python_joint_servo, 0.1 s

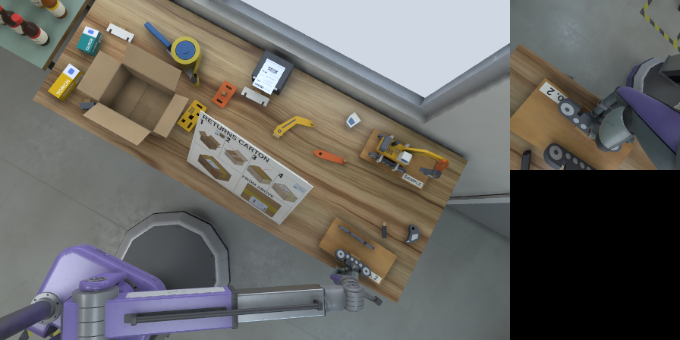R joints 63 78 230 11 -71 122, 442 -647 53, 76 -10 -65, -64 9 -76, 3, tips 17 42 118, 23 60 122, 6 59 121, -8 29 72, -17 31 62. Torso joints 694. Base. Camera 467 -245 1416, 10 4 -99, 43 -90 1
arm.servo_j([1.103, 1.364, 0.230, 0.194, -1.240, 2.122])
arm.gripper.move(0.003)
arm.move_thumb(0.017, 0.042, 0.118)
arm.move_index(0.023, 0.060, 0.122)
arm.move_middle(0.006, 0.059, 0.121)
arm.move_ring(-0.008, 0.029, 0.072)
arm.move_little(-0.017, 0.031, 0.062)
torso.move(0.694)
base.move(0.000, 0.000, 0.000)

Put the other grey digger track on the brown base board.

arm.servo_j([1.100, 1.367, 0.230, 0.194, -1.242, 2.125])
arm.gripper.move(0.000)
arm.move_thumb(0.017, 0.049, 0.115)
arm.move_index(0.022, 0.054, 0.121)
arm.move_middle(0.006, 0.053, 0.119)
arm.move_ring(-0.008, 0.028, 0.068)
arm.move_little(-0.016, 0.031, 0.058)
